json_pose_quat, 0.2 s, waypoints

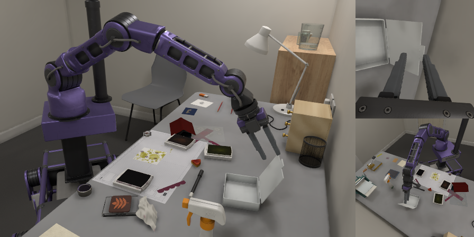R 558 549 167, 30 44 -85, 51 68 53, 31. Camera 1112 29 592, -85 34 -41, 36 93 2
{"arm": {"position": [0.558, 0.549, 0.167], "rotation": [0.076, 0.301, 0.912, 0.268], "gripper": 0.031}}

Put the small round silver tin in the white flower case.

{"arm": {"position": [0.537, 0.502, 0.161], "rotation": [0.059, 0.353, 0.895, 0.266], "gripper": 0.034}}
